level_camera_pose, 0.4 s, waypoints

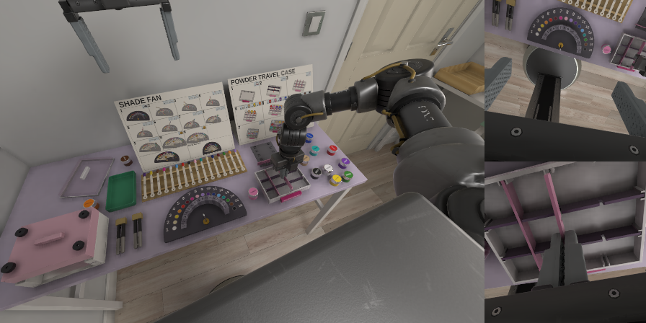R 163 616 421, 3 100 -5, 93 -1 38, 2. L -181 146 351, 0 100 0, 91 0 41, 110. Base. Camera 676, 0 78 62, 100 0 0
R541654355503600495593499538002 L455537338500600500591500541110 B500500500

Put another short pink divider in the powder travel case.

R541654355502600495593500538000
